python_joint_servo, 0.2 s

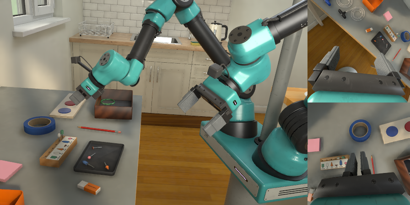R joints -15 38 113 -104 41 -59, 713 -126 145, 65 -26 -72, -37 -93 1, 12. L joints -5 -4 133 98 -22 89, 429 259 236, 71 6 -70, 26 -95 18, 94. Camera 714 824 509, -27 -89 -37, -96 26 7
right.servo_j([-0.254, 0.669, 1.974, -1.818, 0.721, -1.028])
right.gripper.move(0.012)
left.servo_j([-0.093, -0.061, 2.329, 1.714, -0.375, 1.547])
left.gripper.move(0.094)

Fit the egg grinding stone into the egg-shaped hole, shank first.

right.servo_j([-0.298, 0.777, 1.914, -1.922, 0.818, -0.895])
left.servo_j([-0.091, -0.061, 2.329, 1.715, -0.372, 1.546])
